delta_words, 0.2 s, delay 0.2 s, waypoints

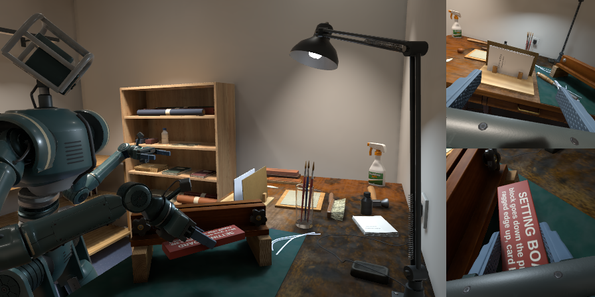R -55 325 707, 67 64 38, 48 1 -88, 55. L -299 235 1411, 91 7 -40, -40 -1 -91, 110. Base. Camera 454, 0 15 99, 100 3 0

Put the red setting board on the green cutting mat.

R down 90 ccw 1 close 10 L right 0 B500500500
